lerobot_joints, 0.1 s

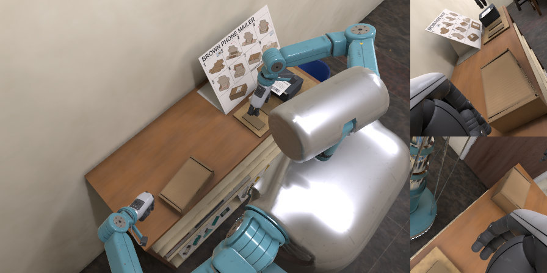R joints 61 67 -75 122 84 -67 -39, 336 -253 176, 3 -28 -96, 1 96 -28, 46, tips 15 15 125, 21 77 125, 4 77 125. L joints 21 66 -33 100 102 -57 -62, 391 312 139, 3 -9 -100, -33 94 -9, 0, tips 21 -44 80, 17 -48 125, 7 -43 74. Torso joints 445. Base. Camera 1 367 1223, 35 -32 -88, -75 -66 -6
{"right_j1.pos": 61.3, "right_j2.pos": 67.2, "right_j3.pos": -75.3, "right_j4.pos": 122.3, "right_j5.pos": 84.0, "right_j6.pos": -66.6, "right_j7.pos": -38.6, "right_grip.pos": 48, "right_thumb_x.pos": 15.2, "right_thumb_y.pos": 15.3, "right_thumb_z.pos": 124.7, "right_index_x.pos": 21.3, "right_index_y.pos": 76.7, "right_index_z.pos": 125.3, "right_middle_x.pos": 3.9, "right_middle_y.pos": 76.6, "right_middle_z.pos": 125.2, "left_j1.pos": 20.6, "left_j2.pos": 66.1, "left_j3.pos": -32.6, "left_j4.pos": 99.6, "left_j5.pos": 102.4, "left_j6.pos": -57.4, "left_j7.pos": -62.3, "left_grip.pos": 0, "left_thumb_x.pos": 21.2, "left_thumb_y.pos": -44.5, "left_thumb_z.pos": 80.3, "left_index_x.pos": 17.2, "left_index_y.pos": -47.8, "left_index_z.pos": 124.5, "left_middle_x.pos": 6.6, "left_middle_y.pos": -43.5, "left_middle_z.pos": 74.1, "t1.pos": 445.5, "forward.pos": 0.0, "left.pos": 0.0, "turn_left.pos": 0.0}

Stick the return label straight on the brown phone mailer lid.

{"right_j1.pos": 62.4, "right_j2.pos": 71.6, "right_j3.pos": -74.8, "right_j4.pos": 120.7, "right_j5.pos": 84.1, "right_j6.pos": -71.8, "right_j7.pos": -41.8, "right_grip.pos": 41, "right_thumb_x.pos": 15.2, "right_thumb_y.pos": 21.3, "right_thumb_z.pos": 124.7, "right_index_x.pos": 21.3, "right_index_y.pos": 73.7, "right_index_z.pos": 125.3, "right_middle_x.pos": 3.9, "right_middle_y.pos": 74.6, "right_middle_z.pos": 125.2, "left_j1.pos": 20.6, "left_j2.pos": 66.1, "left_j3.pos": -32.6, "left_j4.pos": 99.7, "left_j5.pos": 102.3, "left_j6.pos": -57.4, "left_j7.pos": -62.2, "left_grip.pos": 0, "left_thumb_x.pos": 21.5, "left_thumb_y.pos": -44.9, "left_thumb_z.pos": 81.0, "left_index_x.pos": 17.0, "left_index_y.pos": -47.8, "left_index_z.pos": 124.8, "left_middle_x.pos": 6.6, "left_middle_y.pos": -43.5, "left_middle_z.pos": 74.0, "t1.pos": 445.5, "forward.pos": 0.0, "left.pos": 0.1, "turn_left.pos": 0.0}
